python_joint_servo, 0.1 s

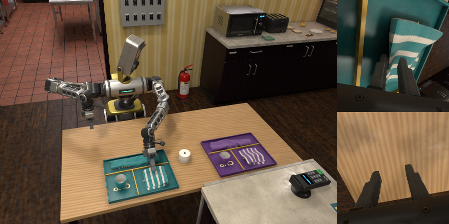R joints 143 57 -123 110 -61 94 -44, 378 -269 157, 0 0 -100, 100 1 0, 40. L joints 96 1 -110 44 76 -53 -37, 713 37 33, 65 0 -76, 76 0 65, 17. Torso joints 289. Base. Camera 1707 -229 1178, -77 26 -58, 29 95 4
right.servo_j([2.495, 0.996, -2.148, 1.920, -1.062, 1.635, -0.776])
right.gripper.move(0.040)
left.servo_j([1.680, 0.014, -1.913, 0.762, 1.334, -0.919, -0.639])
left.gripper.move(0.017)
torso.move(0.289)
base.move(0.000, 0.000, 0.000)

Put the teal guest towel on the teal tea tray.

right.servo_j([2.494, 0.996, -2.149, 1.921, -1.063, 1.634, -0.776])
left.servo_j([1.716, 0.043, -1.932, 0.848, 1.322, -0.934, -0.582])
